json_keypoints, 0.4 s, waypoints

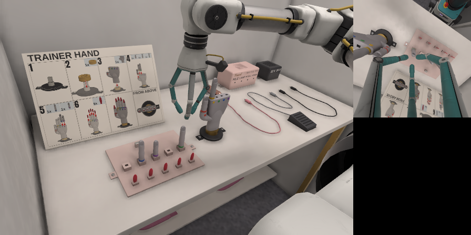R 520 -180 154, 0 0 -100, 5 100 0, 26, tips 0 -19 199, 17 9 199, -17 9 199. Camera 68 182 525, 67 -48 -56, -54 -84 8
{"arm": {"points": [520.4, -179.5, 274.0, 519.1, -202.8, 154.1, 521.3, -157.1, 153.9], "thumb": [0.0, -19.3, 199.3], "index": [16.9, 9.3, 199.2], "middle": [-16.9, 9.4, 199.2]}}

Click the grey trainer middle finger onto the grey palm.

{"arm": {"points": [518.6, -174.9, 213.5, 518.5, -197.9, 93.6, 519.7, -152.4, 93.5], "thumb": [0.0, -18.7, 199.4], "index": [16.2, 9.4, 199.1], "middle": [-16.1, 9.6, 199.1]}}
